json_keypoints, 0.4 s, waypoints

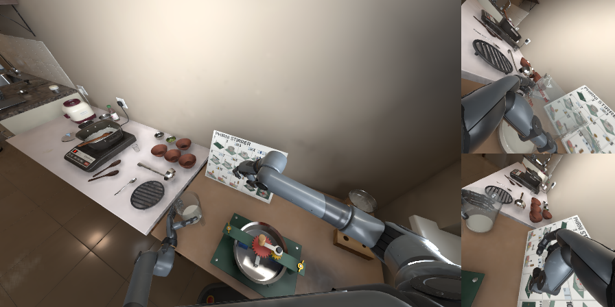R 530 -97 208, 0 1 -100, 77 64 1, 15, tips 17 25 107, 26 69 109, 6 44 75, -13 40 67. L 464 180 82, 68 -73 -4, -73 -68 1, 96, tips 17 15 121, 30 -113 119, 6 -110 124, -18 -106 122. Base. Head -4 46. Camera 130 -6 804, 69 -5 -72, -7 -100 0
{"right": {"points": [529.5, -98.5, 328.1, 516.1, -108.6, 208.0, 542.9, -86.2, 208.2], "thumb": [16.8, 24.7, 107.1], "index": [25.9, 68.5, 108.8], "middle": [5.6, 43.6, 74.9], "ring": [-13.1, 39.9, 66.5]}, "left": {"points": [382.8, 268.1, 86.7, 422.0, 140.8, 82.7, 506.9, 219.9, 81.4], "thumb": [17.1, 15.4, 120.6], "index": [29.8, -112.7, 119.0], "middle": [5.6, -109.9, 123.8], "ring": [-17.8, -105.5, 121.8]}, "base": [0.0, 0.0, 0.000], "head": [-0.072, 0.802]}

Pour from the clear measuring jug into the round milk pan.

{"right": {"points": [529.6, -98.1, 328.1, 516.1, -108.5, 208.0, 543.2, -85.8, 208.2], "thumb": [16.9, 24.3, 106.9], "index": [25.5, 68.6, 108.8], "middle": [5.6, 43.6, 74.7], "ring": [-13.2, 39.9, 66.6]}, "left": {"points": [382.1, 268.8, 85.4, 421.4, 141.5, 81.8, 506.2, 220.6, 79.7], "thumb": [17.3, 18.6, 119.3], "index": [30.0, -115.9, 117.5], "middle": [5.6, -113.1, 122.8], "ring": [-17.9, -108.6, 120.5]}, "base": [0.1, 0.0, 0.000]}
